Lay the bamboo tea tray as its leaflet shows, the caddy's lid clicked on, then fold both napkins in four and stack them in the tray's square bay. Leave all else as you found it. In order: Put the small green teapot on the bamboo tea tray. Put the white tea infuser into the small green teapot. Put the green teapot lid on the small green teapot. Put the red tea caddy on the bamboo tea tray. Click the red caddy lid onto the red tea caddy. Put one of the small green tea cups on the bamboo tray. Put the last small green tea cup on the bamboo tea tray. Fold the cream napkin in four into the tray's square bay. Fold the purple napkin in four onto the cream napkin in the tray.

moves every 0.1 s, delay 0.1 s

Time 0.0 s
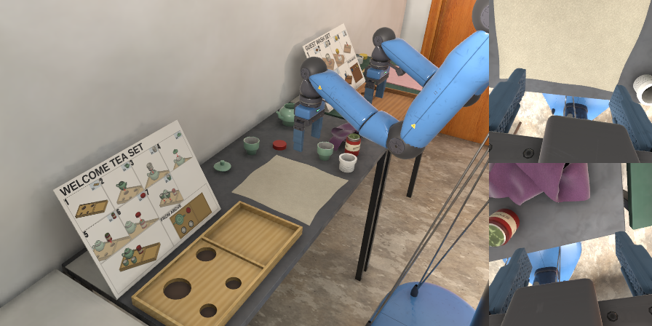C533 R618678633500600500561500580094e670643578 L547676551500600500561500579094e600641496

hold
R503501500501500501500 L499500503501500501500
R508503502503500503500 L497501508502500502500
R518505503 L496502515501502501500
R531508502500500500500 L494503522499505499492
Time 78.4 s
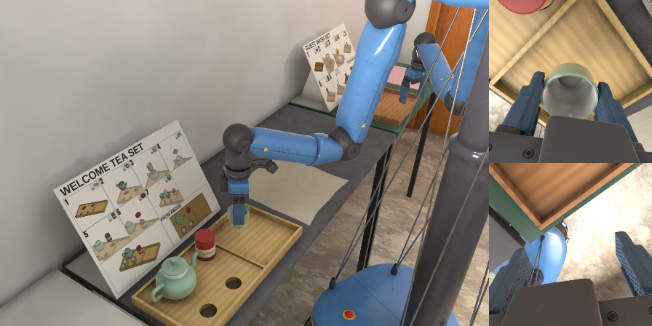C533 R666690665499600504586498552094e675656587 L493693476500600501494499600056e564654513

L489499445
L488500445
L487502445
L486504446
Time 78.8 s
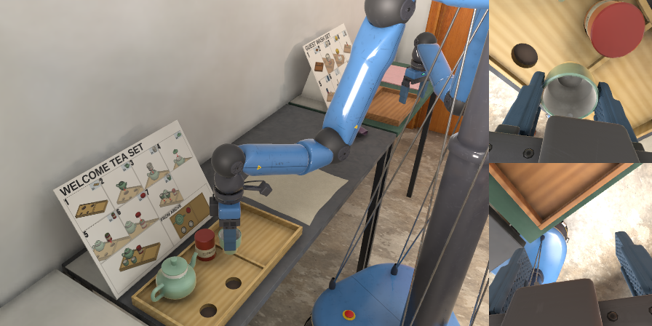C533 R666690665499600504586498552094e675656587 L488694452500600501494499600056e553648500

L485505447
L484506448
L483508452
L485508461
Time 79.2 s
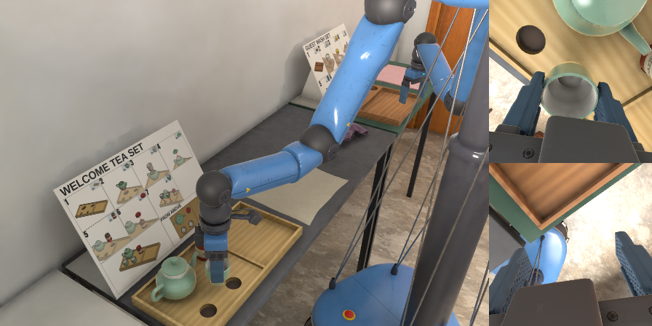C533 R666690665499600504586498552094e675656587 L481698431500600501494499600056e542637485

L489508471
L492509481
L495508489
L498505495
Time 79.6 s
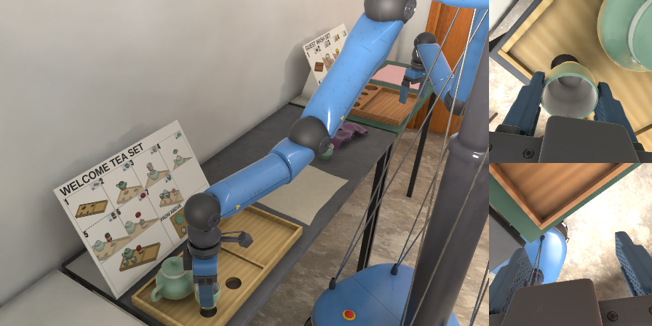C533 R666690665499600504586498552094e675656587 L478702424500600500494500600056e536629478

hold
hold
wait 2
L500501499
L501503499
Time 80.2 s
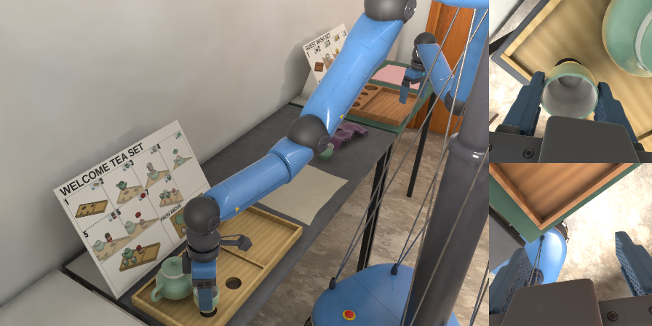C533 R666690665499600504586498552094e675656587 L478702424500600500494500600056e535628477

L501503499
L501504500
L501504500
L501504500
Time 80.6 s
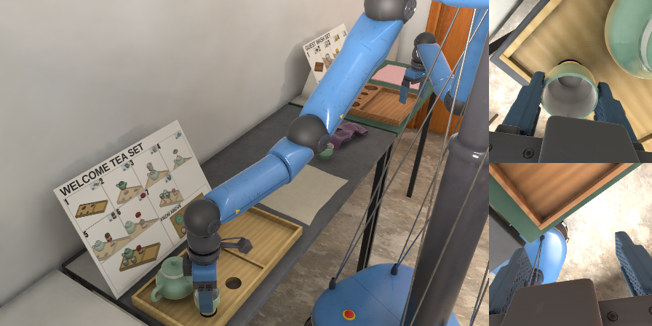C533 R666690665499600504586498552094e675656587 L478704423500600500494500600056e535628477

L500504500
L500504500
L500504500
L500504500
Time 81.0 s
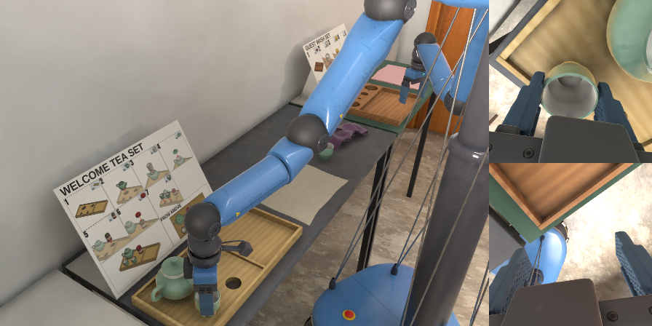C533 R666690665499600504586498552094e675656587 L478706423500600500494500600056e535627476

L500504500
L500503500
hold
hold
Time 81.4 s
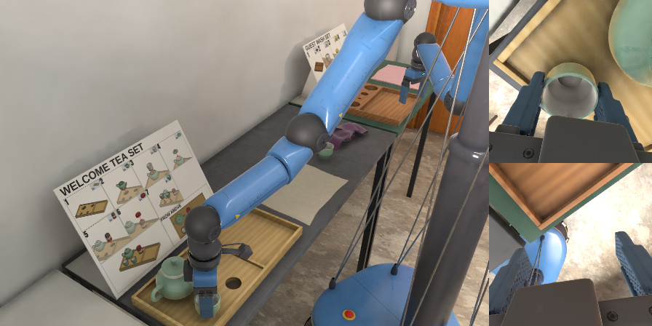C533 R666690665499600504586498552094e675656587 L478707423500600500494500600056e534627476

hold
hold
L500501500
hold
hold
hold
L500501500500500500520
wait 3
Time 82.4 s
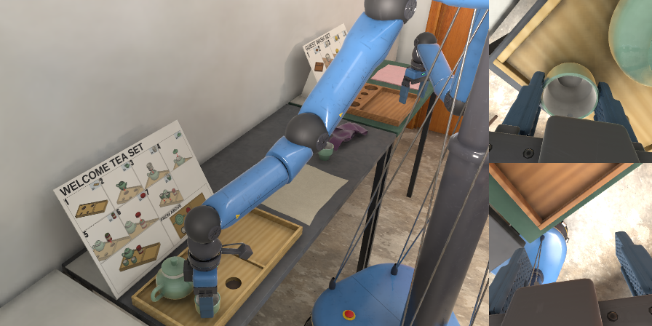C533 R666691665499600504586498552094e675656587 L478707423500600500494500600056e534626476

hold
hold
hold
hold
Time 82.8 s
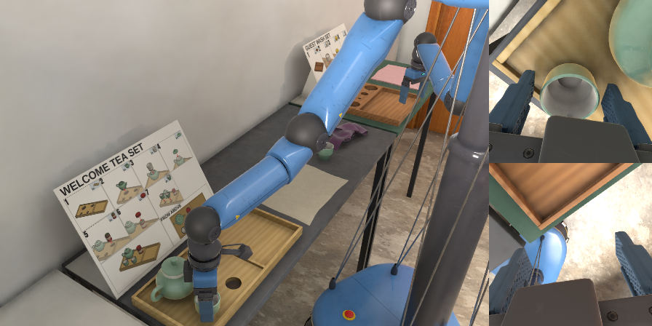C533 R666690665499600504586498552094e675656587 L478708423500600500494500600076e534626476

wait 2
L500494500
L501486502
L504480511
L508476522
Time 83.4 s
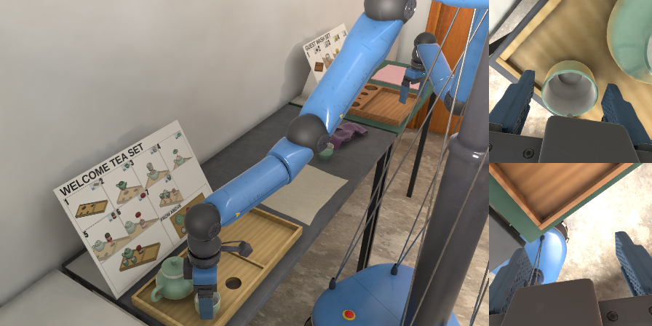C533 R665690665499600504586498552094e675656587 L478704424500600500494500600076e537631479

L513480536
L516486547
L516492552
L515495552
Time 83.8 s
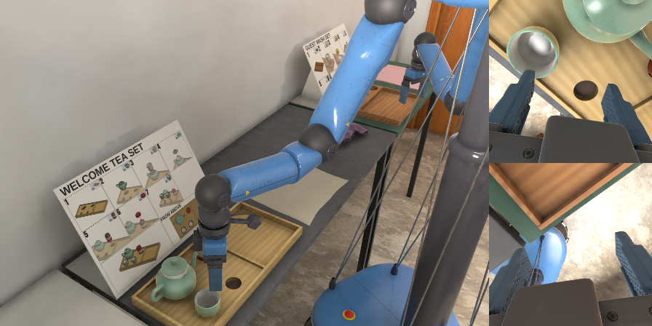C533 R666690665499600504586498552094e675656587 L485695444499600500494500600076e548644494

L513497552
L512498553
L512500553
L512500553
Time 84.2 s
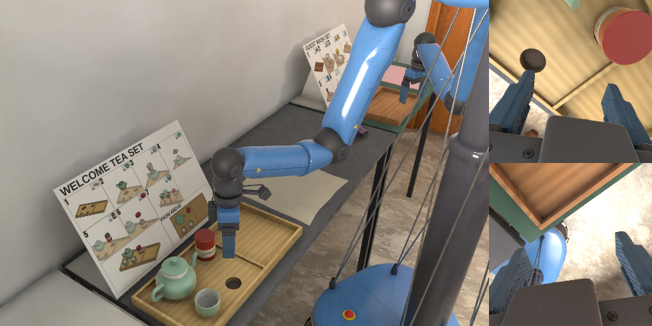C533 R666690665499600504586498552094e675656587 L491694464499600499494500600076e559652507

L512500554
L511501554
L511502553
L512502553
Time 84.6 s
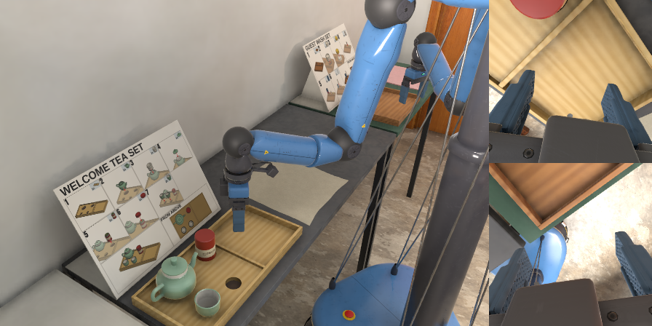C533 R666691665499600504586498552094e675656587 L497694490499600499494501600076e570655517

L513502553
L514501553
L516501552
L517502552
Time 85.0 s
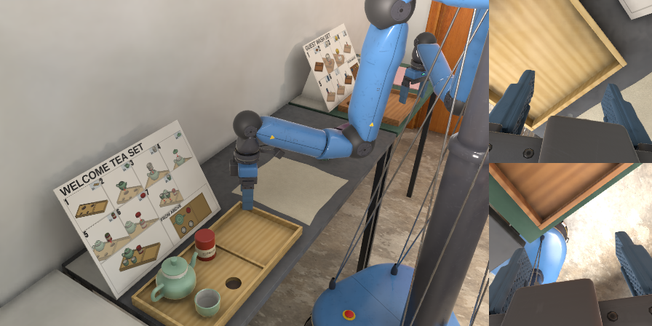C533 R666690665499600504586498552094e675656587 L502695510499600499494501600076e581656522

L519501551
L521501550
L522501550
L523500549
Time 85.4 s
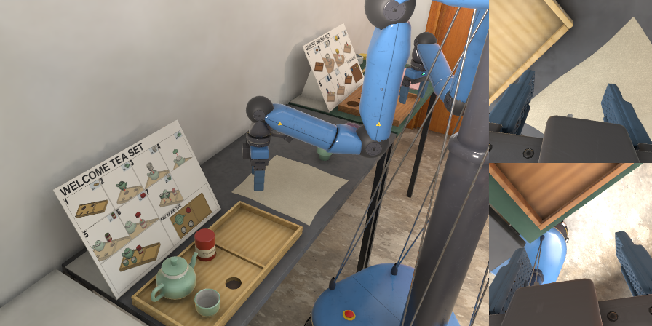C533 R666690665499600504586498552094e675656587 L513695535499600499494501600076e589656521

L526500548
L528500547
L529501546
L531500545
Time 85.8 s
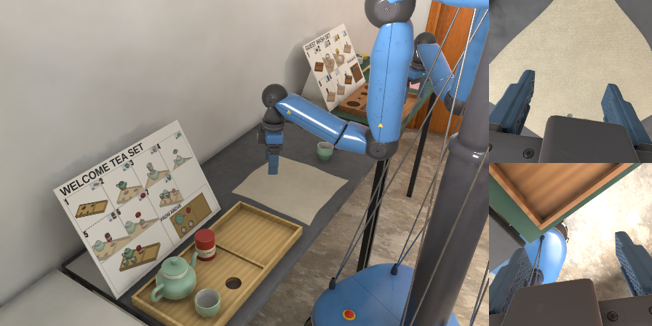C533 R666690665499600504586498552094e675656587 L523695553499600499494501600076e592656517

L533501543
L535501542
L537502540
L539502538
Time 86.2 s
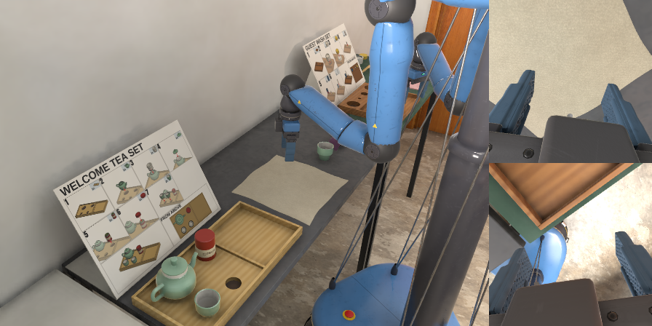C533 R666690665499600504586498552094e675656587 L541695574499600499494500600076e590656514

L541503537
L542503535
L542504533
L541504530500499499500
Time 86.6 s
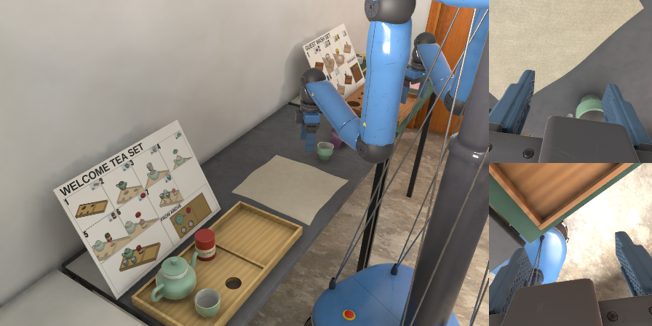C533 R666690665499600504586498552094e675656587 L557696587499600500494500600076e586656515

L535504524
L528503518
L521503513
L515502509
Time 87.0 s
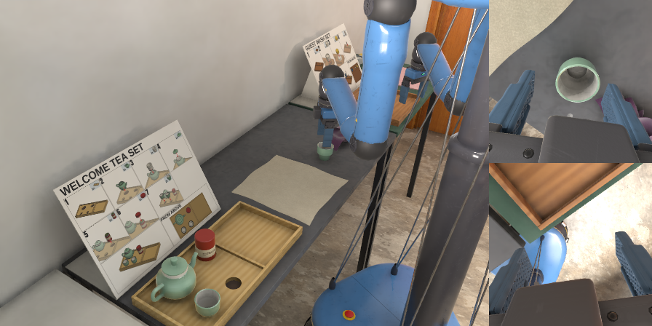C533 R666691665499600504586498552094e675656587 L572698597499600499493501600076e584656520

L509501505
hold
L500500500
hold
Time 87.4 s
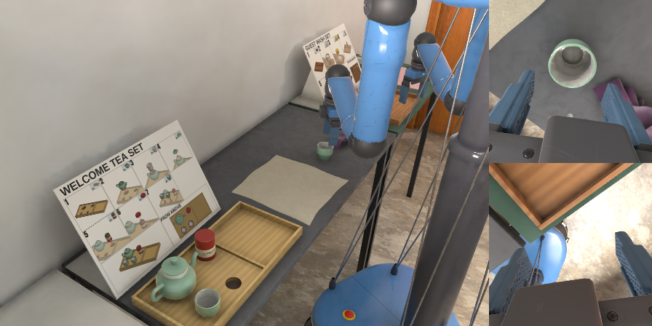C533 R666691665499600504586498552094e675656587 L574698598500600499493501600076e584656521

hold
hold
L497505500
L493512500
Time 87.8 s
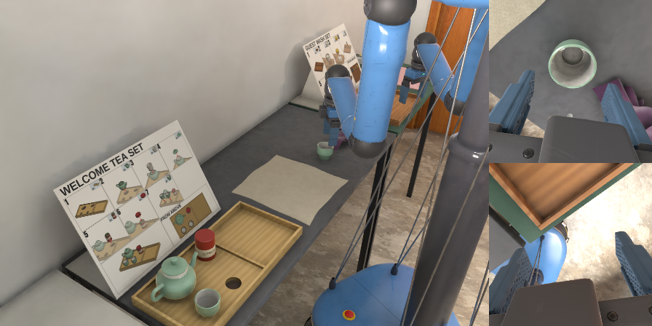C533 R666690665499600504586498552094e675656587 L573700598500600499494501600076e584656520

L493518499501500500500
L495521499
L497519499
L499514500
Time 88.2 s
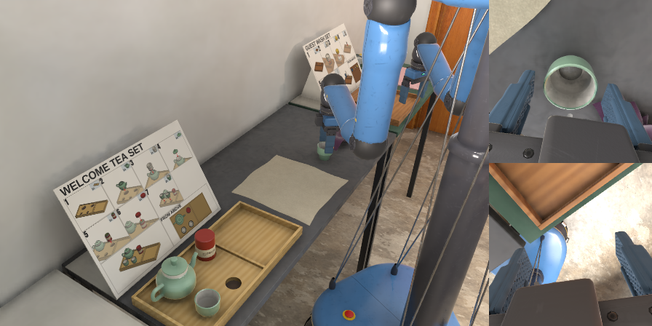C533 R666690665499600504586498552094e675656587 L571707598500600500494500600076e584656519

L500508500
hold
hold
L500499500500500500472
hold
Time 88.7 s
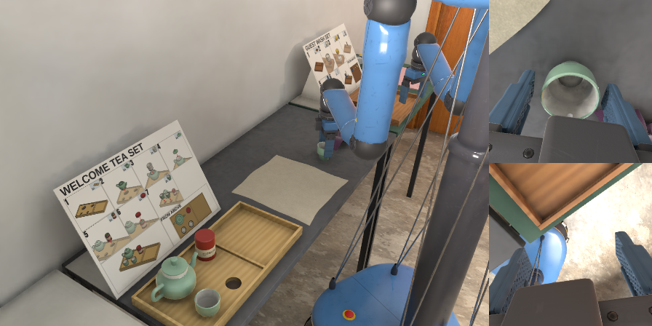C533 R666690665499600504586498552094e675656587 L571710598500600500494500600076e584656519

hold
hold
hold
hold
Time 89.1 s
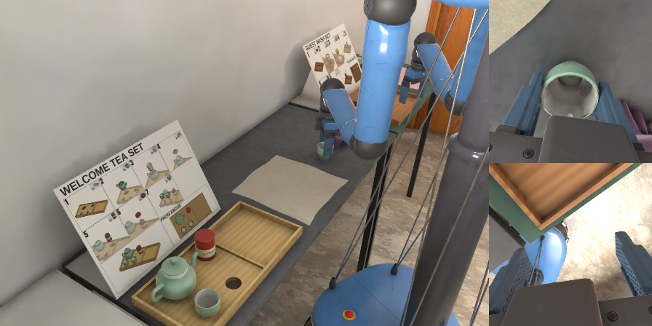C533 R666691665499600504586498552094e675656587 L571710598500600500494500600056e584656519

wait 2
L500494500
L498487498
L487484490
L476484479
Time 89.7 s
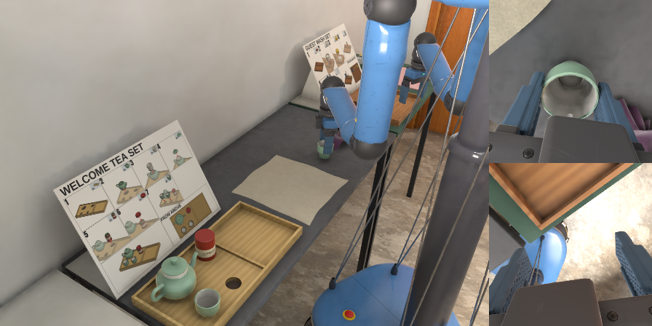C533 R666691665499600504586498552094e675656587 L570706597500600500494500600056e584656518

L467487471
L462491467
L461495464
L461497464
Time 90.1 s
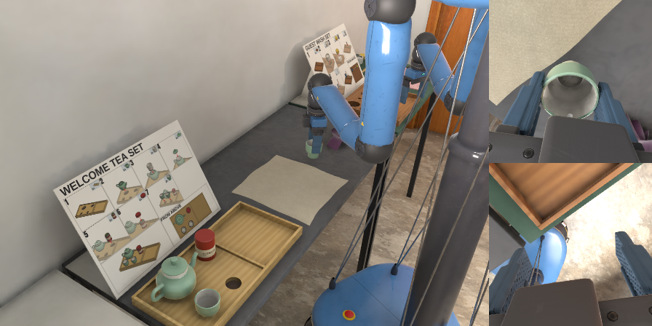C533 R666690665499600504586498552094e675656587 L555701584501600501494499600056e589656512

L462497464
L462498463
L462498462
L463498461
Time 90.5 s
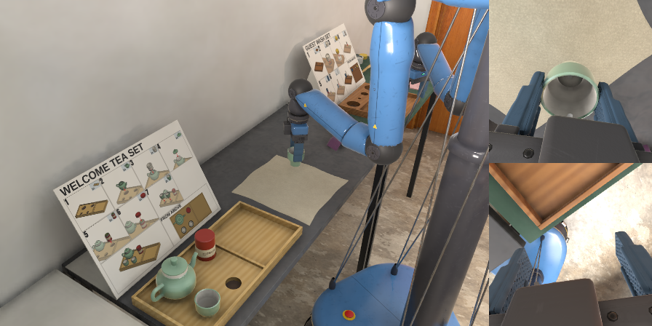C533 R666691665499600504586498552094e675656587 L536700566501600501494499600056e594655513

L464498460
L466499459
L468498458
L469498456
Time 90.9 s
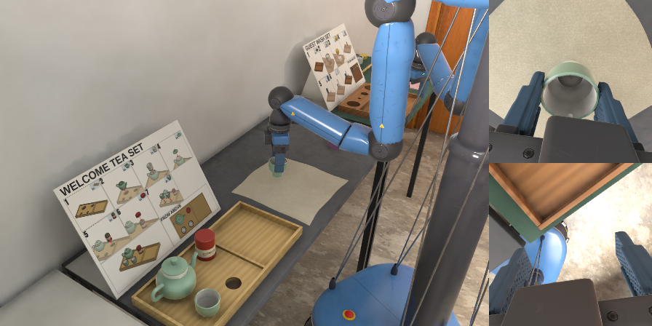C533 R666690665499600504586498552094e675656587 L520699549500600501494499600056e593656518

L471498454
L474497453
L478497452
L481497451
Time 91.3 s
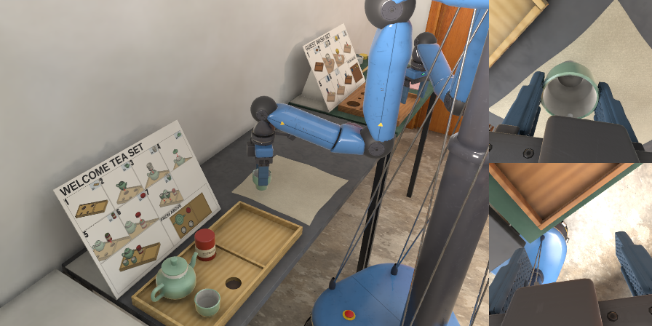C533 R666691665499600504586498552094e675656587 L510698531500600501494499600056e587656522

L483497449
L486497448
L488496448
L490496447
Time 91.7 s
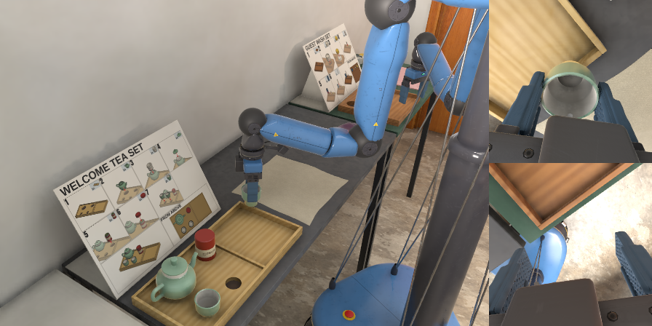C533 R666691665499600504586498552094e675656587 L503697509500600501494499600056e578656521

L491497447
L492498447
L493499447
L494499447
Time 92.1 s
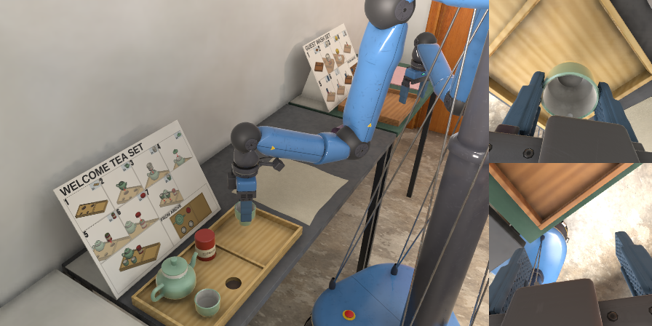C533 R666690665499600504586498552094e675656587 L499696485500600501493499600056e569655515

L493500447
L492502447
L492504448
L492505451
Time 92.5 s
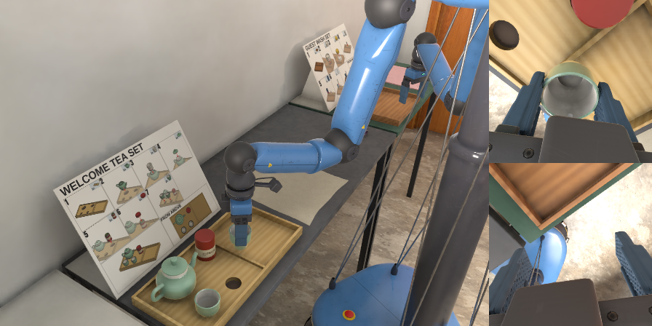C533 R666690665499600504586498552094e675656587 L496696462500600501493499600056e559651505

L493506460
L495506470
L496507481
L498508489
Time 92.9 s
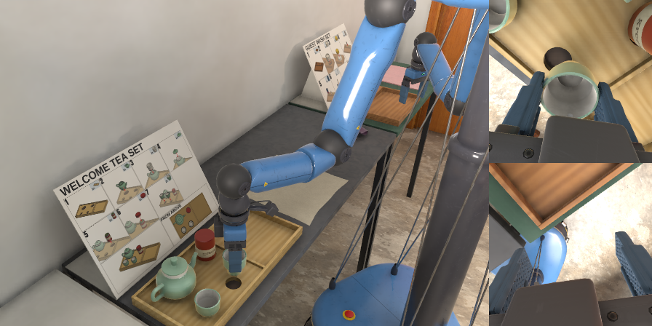C533 R666690665499600504586498552094e675656587 L493700446500600501494499600056e553648497

hold
L500501499
hold
hold
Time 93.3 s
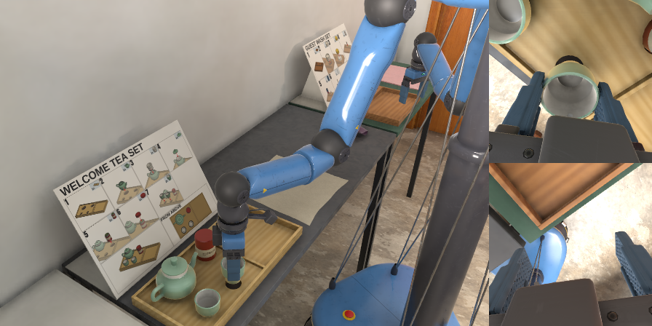C533 R666690665499600504586498552094e675656587 L492701444500600500494500600056e553647496

hold
L500502500
L500504500
L500504499
L500505499
L500505499
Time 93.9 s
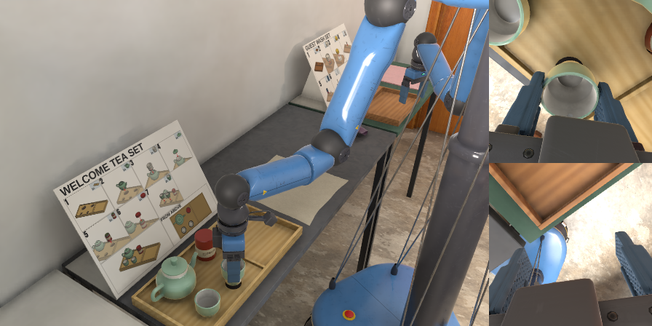C533 R666690665499600504586498552094e675656587 L492703444500600500494500600056e553647496

L500505500
L500505500
L500505500
L500505500
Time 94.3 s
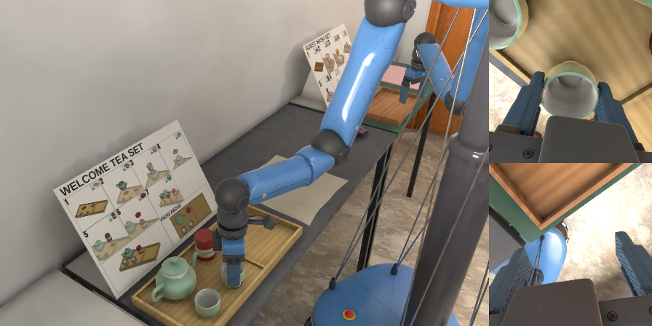C533 R666690665499600504586498552094e675656587 L492706444500600500494500600056e553647496

L500505500
L500504500
L500503500
L500502500
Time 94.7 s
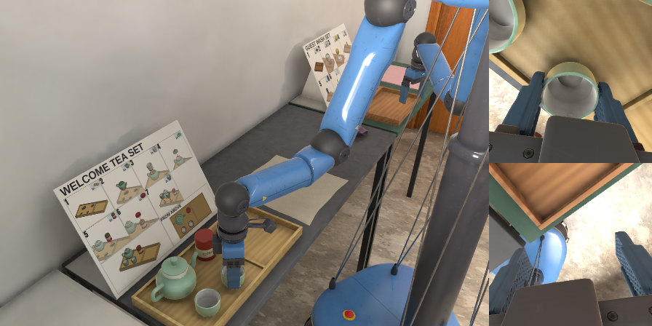C533 R666690665499600504586498552094e675656587 L492707444500600500494500600056e553647496

hold
hold
L500502500500500500520
hold
hold
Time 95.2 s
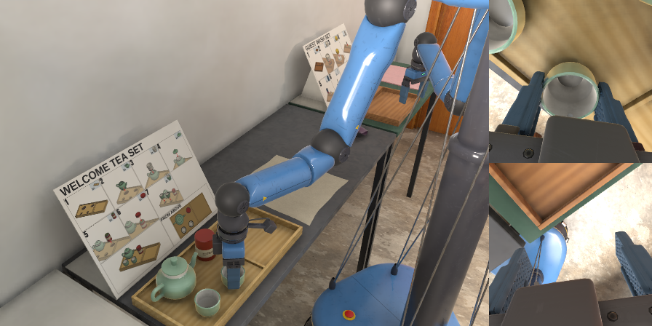C533 R666691665499600504586498552094e675656587 L492708444500600500494500600056e553647496

hold
hold
hold
hold
hold
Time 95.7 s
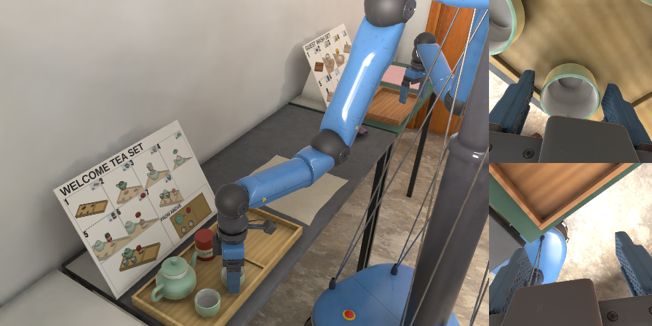C533 R666690665499600504586498552094e675656587 L492708444500600500494500600076e553647496

hold
R494501497 L500494500
R488503494500499500500 L501486502500501500500
R483504491499495500500 L503478511500503500500
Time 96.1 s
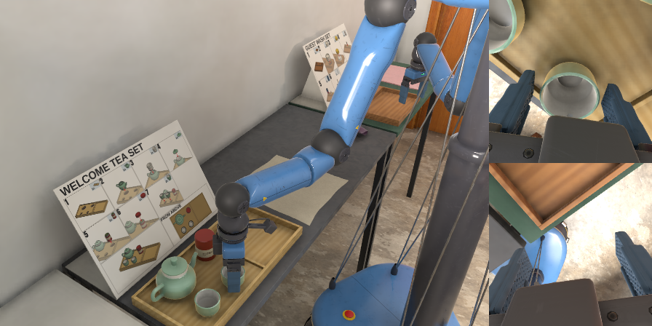C533 R664691664499600504586498552094e675656586 L492706444500600500494500600076e553647496

R480503490499490499500 L505475522500505500464
R480503491499485499500 L507480530500510500500
R482503492499482500460 L508488535500516499500
R483502492499481500460 L508493538501518499500
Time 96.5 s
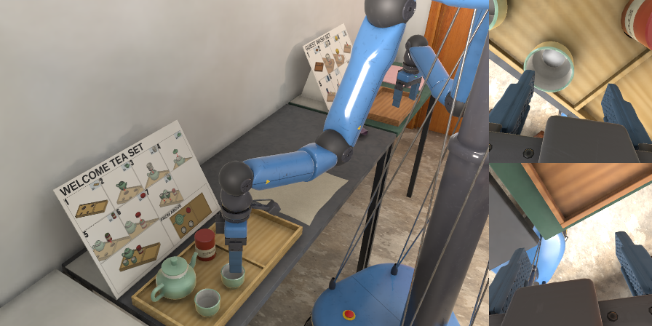C533 R655692660500600503575498566094e674656584 L495697454499600500506500600075e559651504

R483501491500481500460 L508496539501518500500
R483501491500481500500 L508497539500519500500
R483501491499481500500 L507498538500519500500
R483501491499482500460 L506499538501518500500
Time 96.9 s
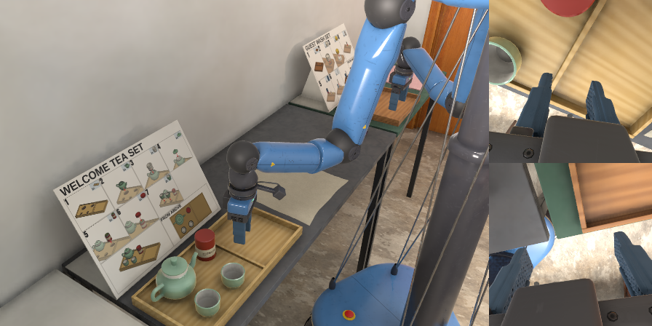C533 R647693656500600502549498587070e674656583 L499695474499600499538501593040e567654513

R482500492499482500470 L506499539501518500500
R482500492499481500500 L506499539500519500500
R483500492500481500500 L506500538500519500500
R483500491500481500500 L507500538501518500500
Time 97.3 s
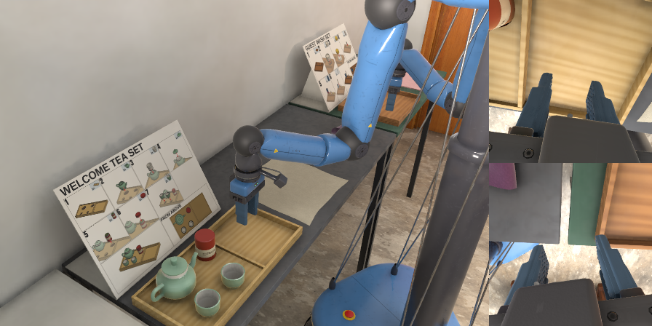C533 R639693653500600501522499598040e673656583 L502695491499600499562501578040e575656519

R483500491499481500500 L507500538501518500500
R483500492499482500500 L507500538501518500500
R483500492500482500500 L507500539500518499500
R482500492500481500500 L508500539500518499500
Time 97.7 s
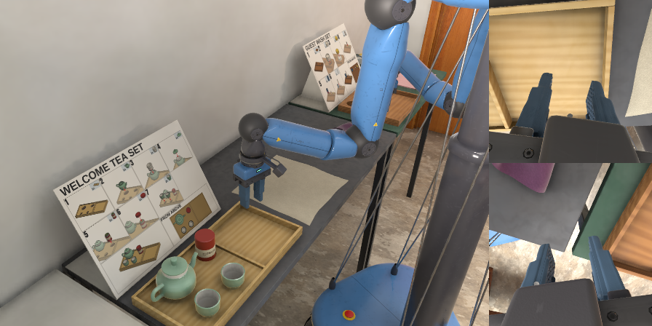C533 R631693649500600501493499600040e672656583 L505695508500600499582500558040e582656522

R482499492500481500500 L508500538501518500500
R483499492500482501500 L509500537501518500500
R483499492500482501500 L510500537501519500500
R484499492500483500500 L511500538501519500500
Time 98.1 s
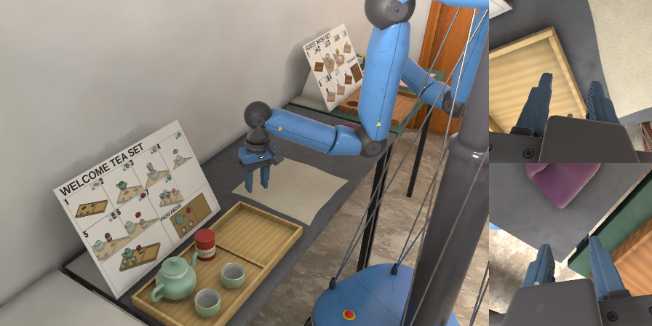C533 R623693645499600501465499594040e671656584 L510695525500600500595500532040e587656522

R486499493500485500500 L511499538501518501500
R487500494500491500500 L513499537500518500500
R488500494 L514499536500518500500
R492499496 L514499536501518500500
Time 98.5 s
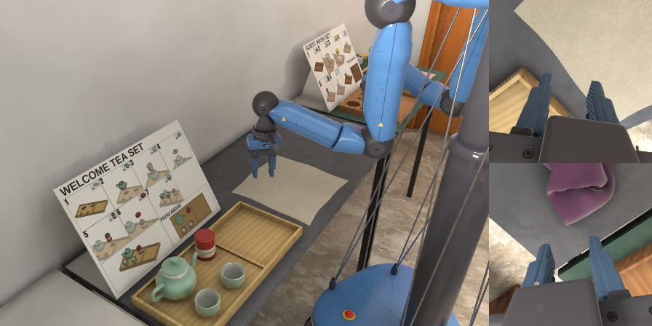C533 R618693643500600501452499588040e669656585 L515694539500600499600500508040e590656520

L515499536501518500500
L516499536501518500500
L517499536501519500500
L517499535501519500500
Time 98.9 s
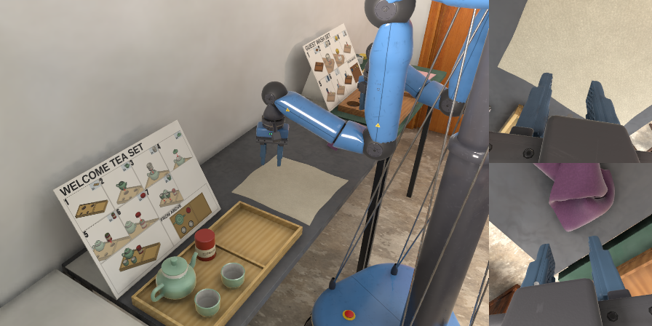C533 R616693642500600501452499588040e669656585 L523694557499600500597501476040e590656518

L517499535501518500500
L517499535501518500500
L517499535501518500500
L518499535501518500500
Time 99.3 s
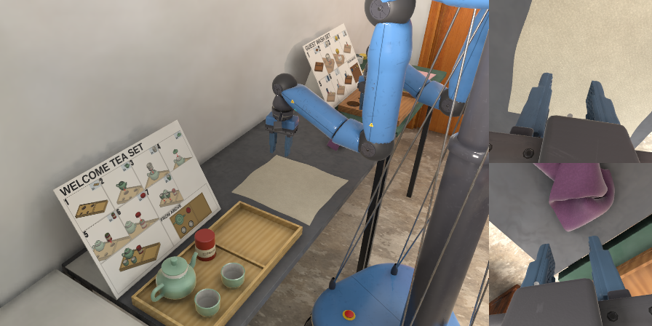C533 R616693642500600501452499588040e669656585 L530694571499600500588501453040e587656518

L518499536501518500500
L518499535501518500500
L518499535501518500500
L518499535500518500500
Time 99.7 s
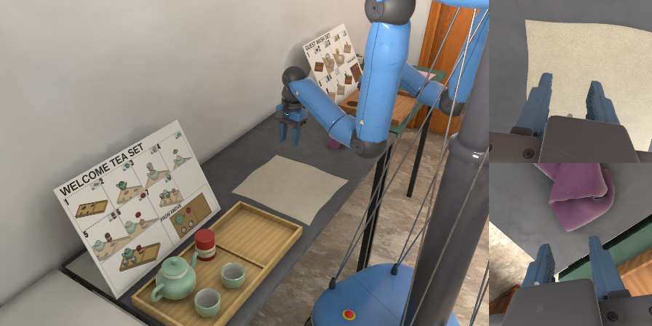C533 R616693642500600501452499588040e669656585 L539693586498600501572502430040e583656523

L518499534500518500500
L516499529500516499500
L513499524500512499500
L510499519500507499500
